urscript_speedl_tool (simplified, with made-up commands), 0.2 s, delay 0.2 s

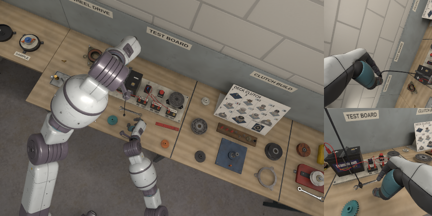R 28 1461 363, -37 81 45, 77 -1 64, 16, tips 21 33 154, 23 83 155, 9 54 93. L -47 749 451, -37 81 45, -68 9 -73, 0, tips 23 -42 153, 26 -69 155, 9 -56 78. Base. Camera 1585, 14 94 30, 99 -15 0

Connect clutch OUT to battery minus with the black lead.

right: speedl(in_tool([0.062, -0.011, 0.086, 0.00, 0.00, 0.00]), a=5)
right: rq_move(221)
right: set_thumb([0.000, 0.000, 0.000])
right: set_index([0.000, 0.000, 0.000])
right: set_middle([0.000, 0.000, 0.000])
left: speedl(in_tool([-0.002, 0.002, 0.000, 0.00, 0.00, 0.00]), a=5)
left: rq_move(255)
left: set_thumb([0.000, 0.000, 0.000])
left: set_index([0.000, 0.000, 0.000])
left: set_middle([0.000, 0.000, 0.000])
set_base([0.000, 0.000, 0.00])
